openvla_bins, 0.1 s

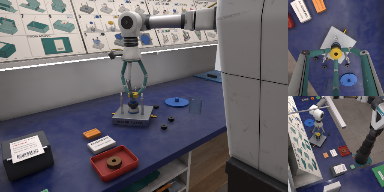R -48 -11 851, 2 94 35, 18 -34 92, 38, tips 0 -25 199, 22 12 199, -22 13 199. Base. Camera 408, -2 -94 -35

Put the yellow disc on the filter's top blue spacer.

128 131 129 128 128 128 34 128 128 128 128 128 128 128 128 128 128 128 128
